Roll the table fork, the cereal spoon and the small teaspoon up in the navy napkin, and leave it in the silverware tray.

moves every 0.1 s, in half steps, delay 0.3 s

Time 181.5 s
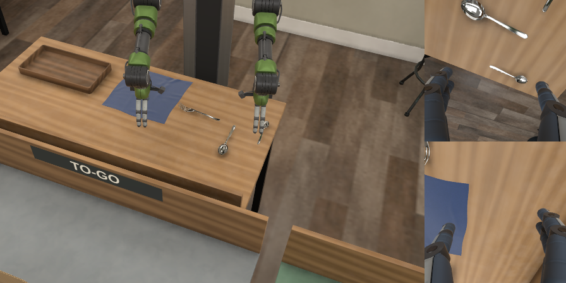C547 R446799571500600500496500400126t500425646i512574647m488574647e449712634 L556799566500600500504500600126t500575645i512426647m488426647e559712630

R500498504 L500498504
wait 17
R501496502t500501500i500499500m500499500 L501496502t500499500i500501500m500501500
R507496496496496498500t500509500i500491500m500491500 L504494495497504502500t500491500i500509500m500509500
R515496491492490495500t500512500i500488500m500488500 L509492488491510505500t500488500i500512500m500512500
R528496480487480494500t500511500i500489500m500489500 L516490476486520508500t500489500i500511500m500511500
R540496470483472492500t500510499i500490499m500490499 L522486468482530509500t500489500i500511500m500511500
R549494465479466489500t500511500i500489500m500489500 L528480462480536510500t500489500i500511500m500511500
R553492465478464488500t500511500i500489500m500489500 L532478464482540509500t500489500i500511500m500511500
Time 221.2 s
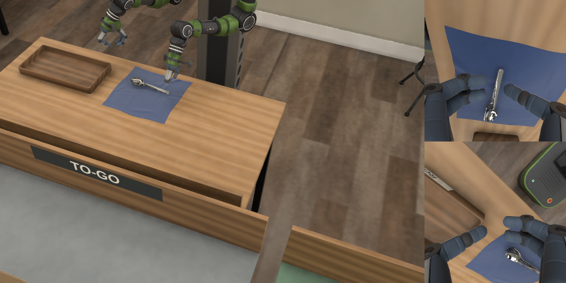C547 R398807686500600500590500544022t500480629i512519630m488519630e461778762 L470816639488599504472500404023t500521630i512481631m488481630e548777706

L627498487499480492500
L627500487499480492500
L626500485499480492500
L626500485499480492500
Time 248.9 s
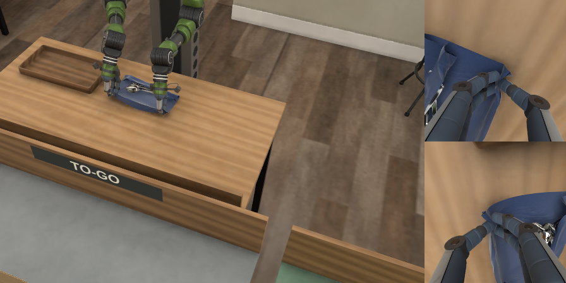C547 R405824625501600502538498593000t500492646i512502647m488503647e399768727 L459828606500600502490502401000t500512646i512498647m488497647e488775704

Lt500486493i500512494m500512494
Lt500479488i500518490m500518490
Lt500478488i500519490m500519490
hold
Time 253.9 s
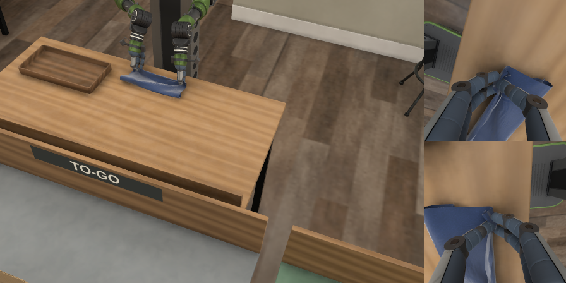C547 R426829676500600500537500593000t500491645i512504647m488505647e393778769 L478829653500600500496500400000t500509645i512497646m488497646e504774753

Li500487499m500487499
Rt500496499
hold
hold
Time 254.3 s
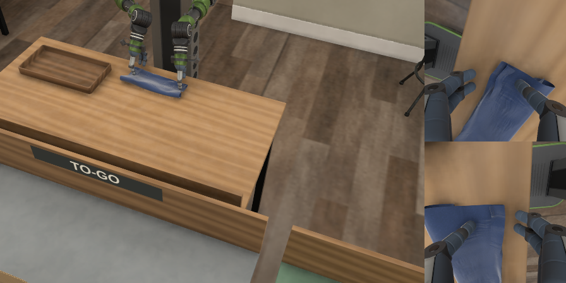C547 R426829676500600500537500593061t500460646i512540647m488537647e393778769 L477829653500600500496500400062t500540646i512462647m488461647e504774753

L501498502
R501496502 L501496502
R501494502 L501494502
R500492500 L500492500
R500488500 L500488500
R500476500 L498480501
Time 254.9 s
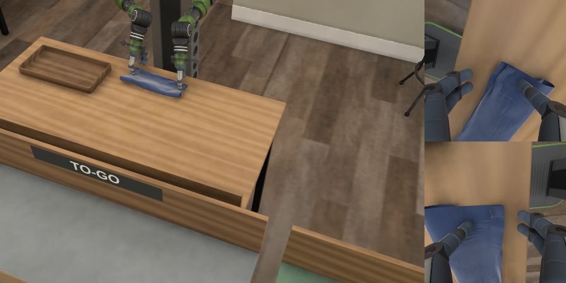C547 R426828676500600500538500593070t500456645i512543647m488543647e393778769 L478828653500600500496500400070t500544645i512457647m488457646e504774753

R495466493500504500500 L497470493
R482462471500512500500 L493462473
R468466444500520500500 L488462444
R457478421500526500500 L482474419
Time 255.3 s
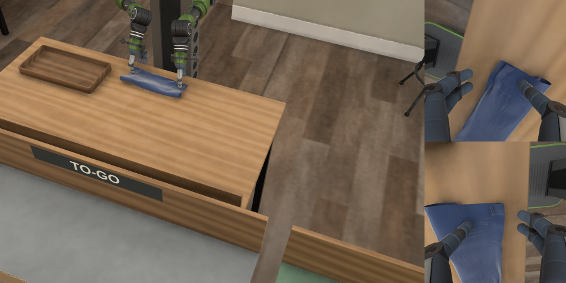C547 R426826676500600500537500593070t500456645i512543647m488543647e393778769 L478827653500600500496500400070t500544645i512457647m488457646e504774753

R455488417500526500500 L480486413
R461496432500522500500 L483494427
R475496456498514501500 L489496453
R488496481498508501500
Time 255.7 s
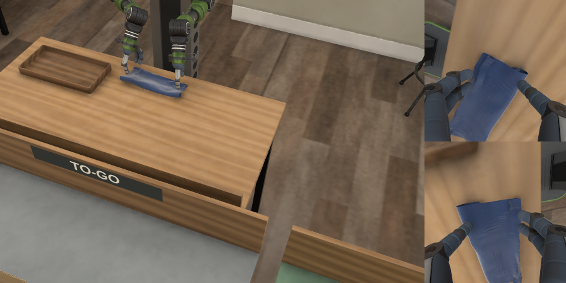C547 R420820666500600500549500587070t500456645i512543647m488543647e396778762 L475820643500600500496500400070t500544645i512457647m488457646e501777744

L498498496
R499498503 L499498503
hold
hold
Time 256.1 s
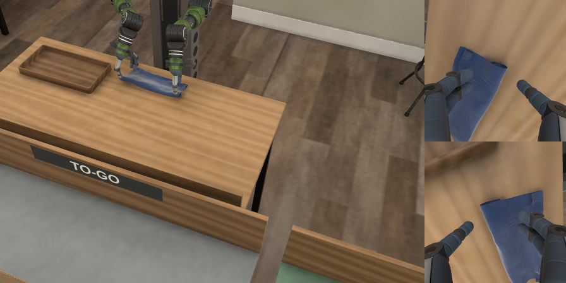C547 R416820658500600500556500583070t500456645i512543647m488543647e399777754 L473820634500600500496500400070t500544645i512457647m488457646e498778734

hold
R497512503504498498500 L498510505502500499500
R496526506506498498500 L497524510506500498500
R496542506506498498500 L497542510
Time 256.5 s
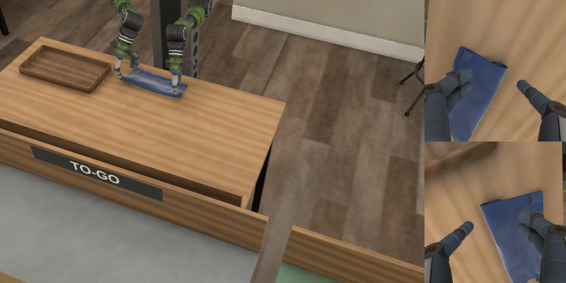C547 R416820658500600500556500583070t500456645i512543647m488543647e399777753 L473820634500600500496500400070t500544645i512457647m488457646e498778734

R495550504 L499550507504500498500
R497544503 L498544505
R499532503 L499532503
R501520502 L499520503
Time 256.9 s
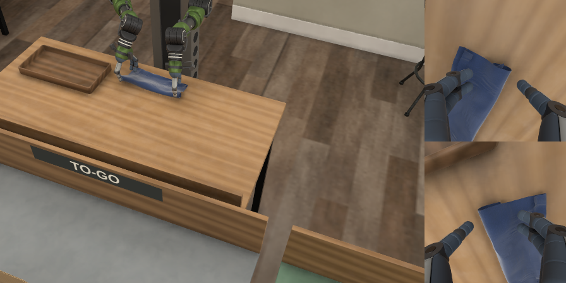C547 R415825658501600503555497583070t500456645i512543647m488543647e398777753 L473825635501600503496503400070t500544645i512457647m488457646e498778734

R501512502 L501512502
hold
hold
hold
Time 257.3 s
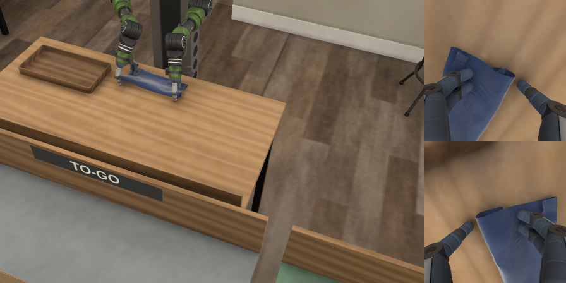C547 R415831658501600503555497583069t500456645i512543647m488543647e398777754 L473831635502600503496503400070t500544645i512457647m488457646e498778734

Rt500504501i500496500m500496500 Lt500496500i500504500m500504500
Rt500505501i500495500m500495500 Lt500495500i500505500m500505500
Lt500495500i500505500m500505500
Rt500505500i500495500m500495500 Lt500495500i500505500m500505500
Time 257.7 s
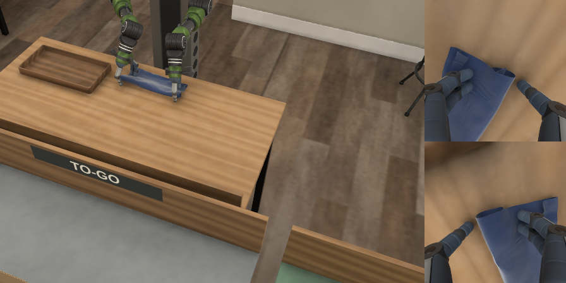C547 R415831658501600502555498583069t500457645i512543647m488543647e398777754 L473831635501600502496502400070t500544645i512457647m488457646e498778734

Rt500505500i500495500m500495500 Lt500495500i500505500m500505500
R502506506i500495500m500495500 Lt500495500i500505500m500505500
Rt500500499i500495500m500495500 Lt500500501i500505500m500505500
Rt500499500i500495500m500495500 Li500505500m500505500
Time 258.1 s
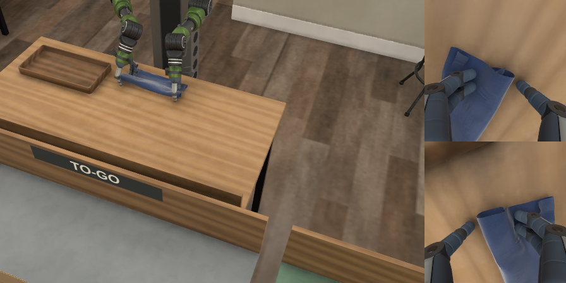C547 R415831658501600502556498583062t500458646i512538647m488538647e398777754 L473831635501600502496502400063t500542645i512462647m488462646e498778734

Rt500499500i500494500m500495500 Li500505500m500505500
Rm500495500 Li500505500m500505500
Ri500494500m500494500 Li500505500m500505500
Ri500494500m500494500 Li500505500m500505500
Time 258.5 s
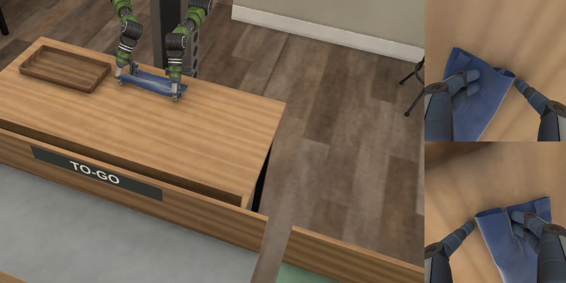C547 R415831658501600502555498583059t500458645i512533647m488534647e398777754 L473831635501600502496502400057t500541645i512467647m488467647e498778734

Ri500494500m500494500 Li500505500m500505500
Ri500494500m500494500 Li500505500m500505500
Ri500494500m500494500 Li500505500m500505500
Ri500494500m500494500 Li500505500m500505500
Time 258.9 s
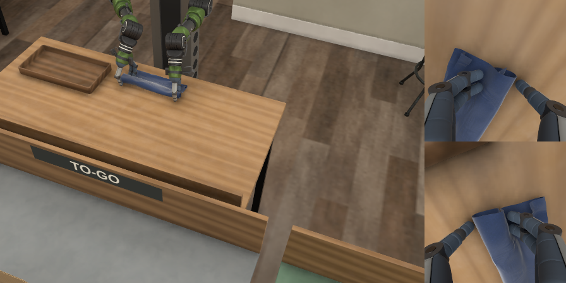C547 R415831658501600502555498583052t500457645i512526647m488527647e398777754 L473831635501600502496502400051t500541646i512474647m488473647e498778734

Ri500494500m500494500 Li500505500m500505500
Ri500494500m500494500 Li500505500m500505500
Ri500494500m500494500 Li500505500m500505500
Ri500494500m500494500 Li500505500m500505500
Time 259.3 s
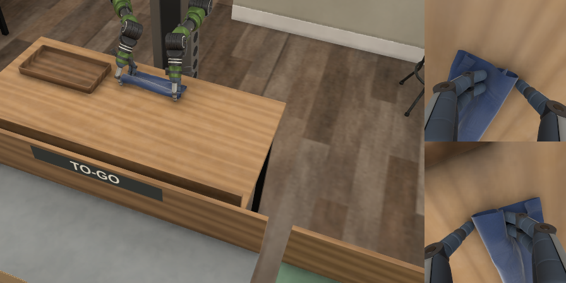C547 R415831658501600502555498583046t500457645i512520647m488521647e398777754 L473831635501600502496502400046t500542646i512479647m488479647e498778734

R499506503i500494500m500494500 Li500505500m500505500
Ri500494500m500494500 Li500505500m500505500
Ri500494500m500494500 Li500505500m500505500
Ri500494500m500494500 Li500506500m500506500
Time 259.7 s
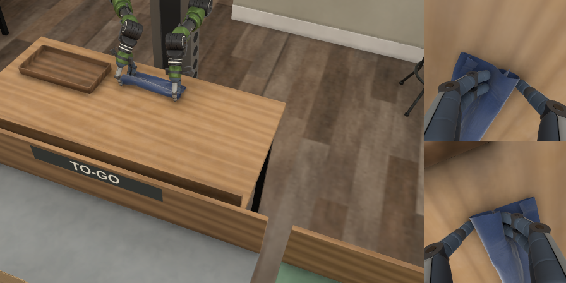C547 R415831658501600502555498583040t500457645i512513647m488516647e398777754 L473831635501600502496502400041t500542646i512484647m488483647e498778734

Ri500495500m500494500 Li500506500m500506500
Ri500495500m500494500 Li500506500m500506500
Ri500495500m500494500 Li500506500m500506500
Ri500495500m500494500 Li500506500m500506500
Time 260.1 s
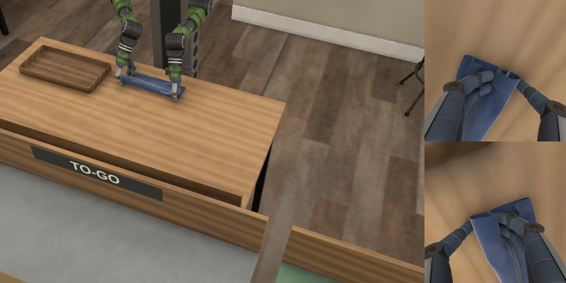C547 R415831658501600502555497583034t500457645i512507647m488510647e398777754 L473831635501600502496502400036t500542646i512490647m488488647e498778734

Rm500494500 Li500506500m500507500
Rt500504500i500498499m500497499 Lm500507499
Rt500514499i500492496m500492496 Lt500496499i500504498m500504498
Rt500522496i500487492m500487492 Lt500486498i500509495m500509495
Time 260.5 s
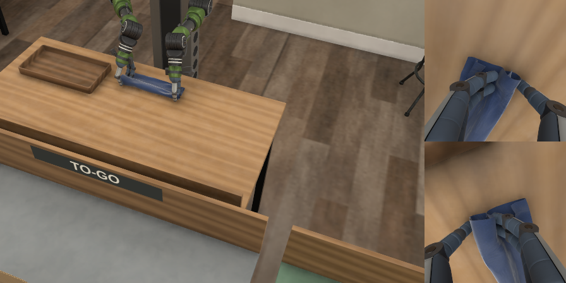C547 R415831658501600502555497583029t500457645i512501647m488505647e398777754 L473831635501600502496502400030t500542646i512496647m488493647e498778734

Rt500524495i500486492m500486492 Lt500478496i500514492m500513493
Rt500520495m500487494 Lt500477495i500514492m500514493
Rt500512497i500495498m500492497 Lt500482496i500510495m500512495
Lt500487497
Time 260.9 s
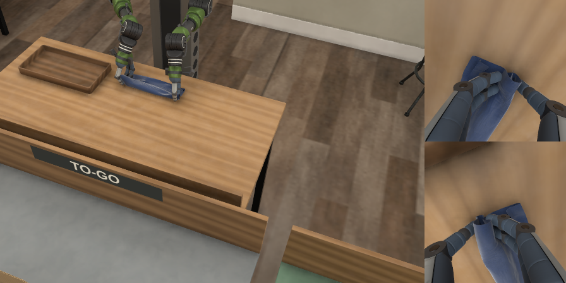C547 R415831658501600502555498583006t500470644i512492642m488495642e398777754 L473831635501600502496502400018t500537645i512503645m488501644e498778734

Rt500511497
R501498502t500512497 L499498503i500505497
R501494502 L499494503t500488496
R503486501 L499488503
R503478501 L497480503t500488496
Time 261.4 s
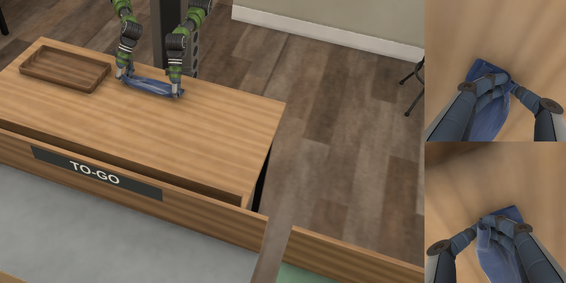C547 R415831658501600503555497583000t500476642i512490641m488491641e398777754 L473831635501600503496503400000t500524643i512510642m488508642e498778734

R503466501498500501500 L497468503498500501500
R503460501494500502500 L497458503494500502500
R501462502 L500462504
R501472502496500502500 L500470504496500502500
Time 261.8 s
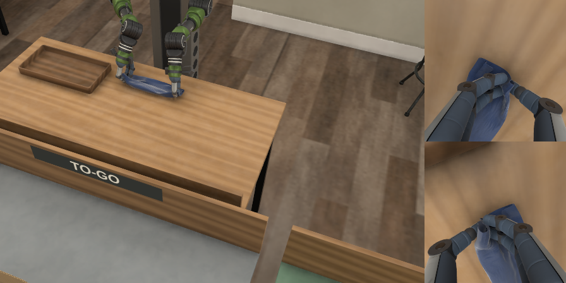C547 R416830658501600503555497583000t500477643i512490642m488491642e398777754 L472830636502600503496503400000t500523643i512509642m488509642e498778734

R499484503
hold
hold
hold
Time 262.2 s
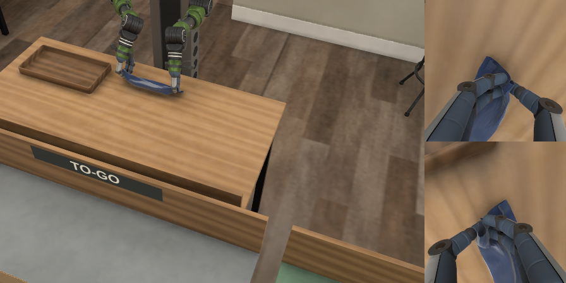C547 R416823658500600500555499583000t500477643i512490642m488491642e398777754 L472823636500600501496501400000t500523643i512509642m488509642e498778735

R501498502
hold
hold
hold
hold
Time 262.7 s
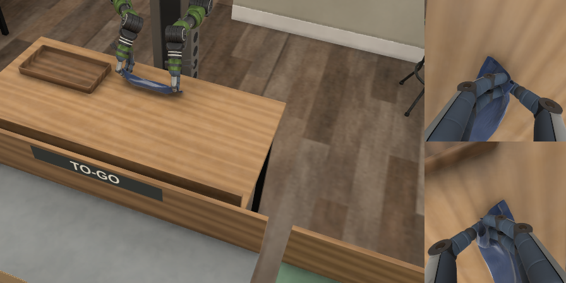C547 R416823658500600500555500583000t500477643i512490642m488491642e398777754 L472823636500600500496500400000t500523643i512509642m488509642e498778735

hold
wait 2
R499496503 L501496502
R499484503 L500482500
R499466503 L498464501
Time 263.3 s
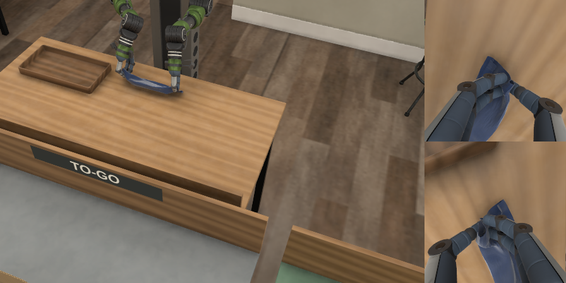C547 R416823658500600500555500583000t500477643i512490642m488491642e398777754 L472823636500600500496500400000t500523643i512509642m488509642e498778735

R499436503 L498436501
R494412502 L493412503
R477402507 L477400507
R456406509500502500500 L456406509
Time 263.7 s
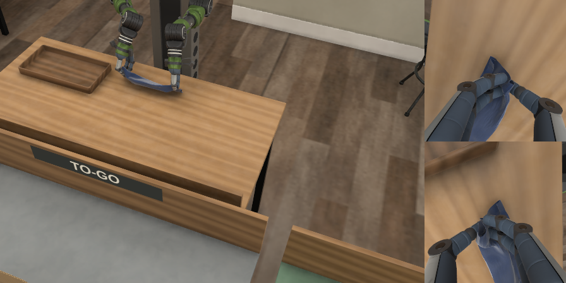C547 R416819658500600500555500583000t500477643i512490642m488491642e399777754 L472819636500600500496500400000t500523643i512509642m488509642e498778735

R426430515500506500500 L426430515500502500500
R403456521500510500500 L402456519
R387480525500512500500 L385480521500502500500
R381492527501512502500 L379492522
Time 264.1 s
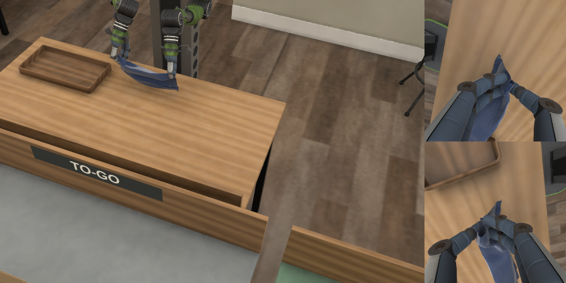C547 R411803659500600500556500583000t500477643i512490642m488491642e399777752 L467803637500600500496500400000t500523643i512509642m488509642e497778730

R381500527501512502500 L379500522500502500500
R381502525499512503500 L382502523
R382502524498512501500 L382502523501502502500
R382502524500510500500 L381502521
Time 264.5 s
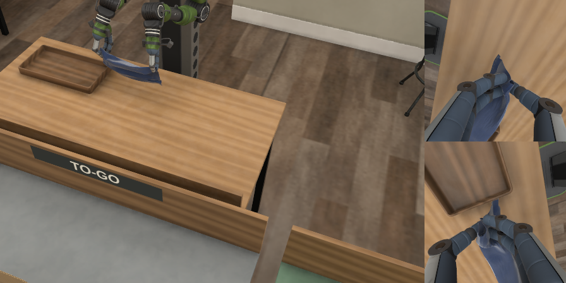C547 R391799663501600500561499579000t500477643i512490642m488491642e395777755 L447799640501600500494500400000t500523643i512509642m488509642e493778723

R382500524500510500500 L381502521501502502500
R382502524501510502500 L381502521
R382502524499512503500 L381500521
R382500524499512503500 L384500522498502501500
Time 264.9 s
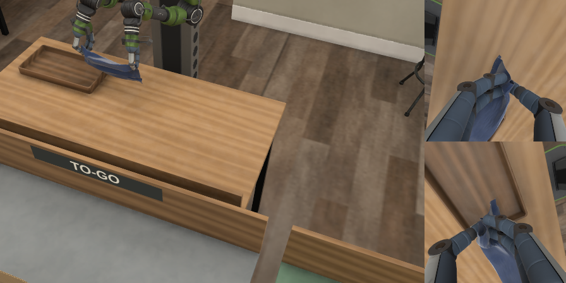C547 R370799667501600500567499575000t500477643i512490642m488491642e392778758 L425799643501600500493500400000t500523643i512509642m488509642e485777717

R382500524499512503500 L384500522
R382500524499510503500 L384502522
R383502526501510502500 L381502521501502502500
R382500524501512502500 L383502520
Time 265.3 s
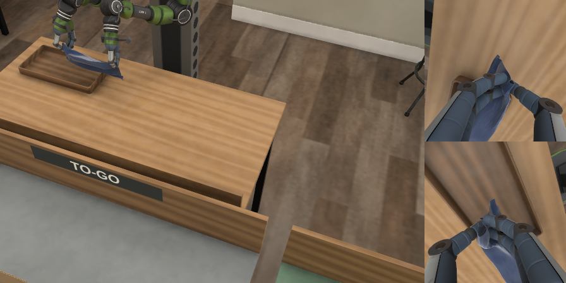C547 R348800671501600500572500570000t500477643i512490642m488491642e390778758 L404800647501600500492500400000t500523643i512509642m488509642e473774711

R384500524501512502500 L383500520501502502500
R389500524499512503500 L389500520
R411500519499508503500 L411500515
R437498515499506503500 L438500512
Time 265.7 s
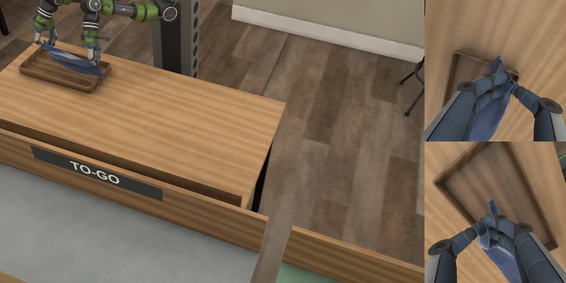C547 R327801675500600500576500565000t500477643i512490642m488492642e385777754 L382801651501600500491500400000t500523643i512509642m488509642e459769707

R469496508 L468498507
R489496505
hold
hold
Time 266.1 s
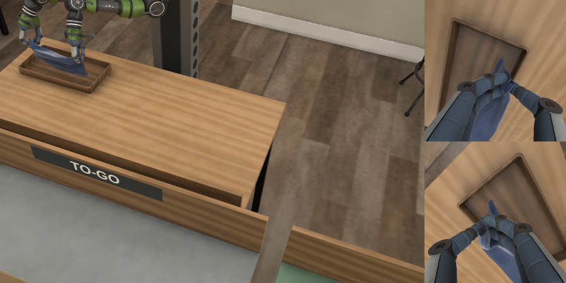C547 R311801678500600500579500561000t500477643i512490642m488492642e379775751 L366801653501600500491500400000t500523643i512509642m488509642e446761705

hold
hold
hold
L506500500
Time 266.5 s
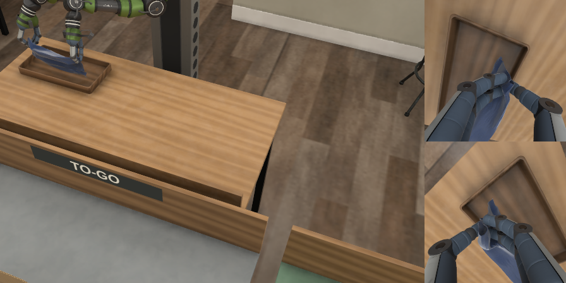C547 R310801678499600500579501561000t500477643i512490642m488492642e378775751 L365801653500600500491500400000t500523643i512509642m488509642e445760705

R504496500
hold
hold
hold
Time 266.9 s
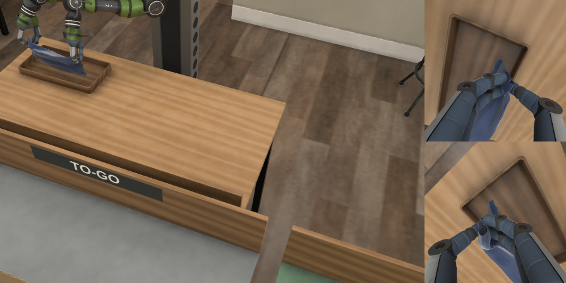C547 R310801678499600500579501561000t500477643i512490642m488492642e378775751 L365801653500600500491500400000t500523643i512509642m488509642e445761705

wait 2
R503506497 L505508496
R504520490500500500500 L507520491
R507540484 L510542487500498500500
R508556484 L513556490500496500500
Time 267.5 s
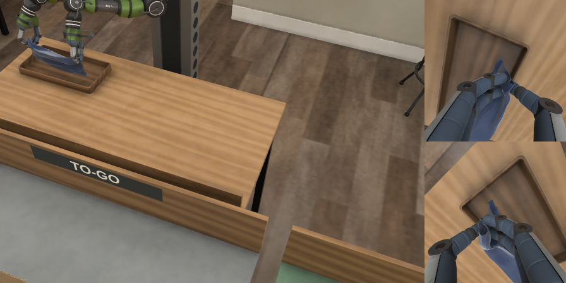C547 R310801678499600500579501561000t500477643i512490642m488492642e378775751 L366801653500600500491500400000t500523643i512509642m488509642e445761705

R513562501 L518562506
R517558521 L521558524
R520552537 L522554538
R521548545 L522548543
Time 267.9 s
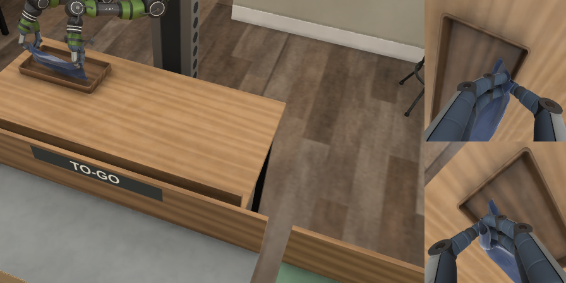C547 R311807676499600500579500561000t500477643i512490642m488492642e379775751 L367808651500600500491500400000t500523643i512509642m488509642e446761705

R521544545 L523546545
R520540544 L520540544
R519536542 L519536542
R518532538500500500500 L518532538
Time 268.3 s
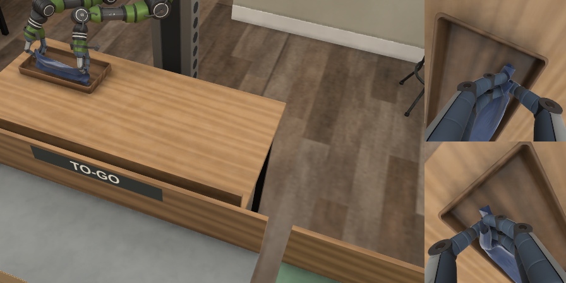C547 R314818680500600500579500561000t500477643i512490642m488492642e383777757 L370818657500600500492500400000t500523643i512509642m488509642e451765708

R515524531 L516524528
R510514520 L512514519
R506506510 L506506510
hold
